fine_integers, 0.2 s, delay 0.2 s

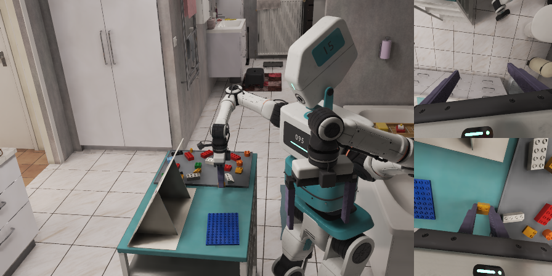R 310 -331 59, 0 -1 -100, -52 -85 1, 30. L 420 420 400, 0 0 -100, -94 34 0, 128. Base. Camera 972 1015 1016, -37 -82 -44, -90 43 -6
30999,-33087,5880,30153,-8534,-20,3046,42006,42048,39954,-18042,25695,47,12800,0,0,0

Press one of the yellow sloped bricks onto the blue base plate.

32668,-26645,5801,31366,-122,-100,19,42010,42053,39949,-18049,25701,33,12800,1,-1,-2
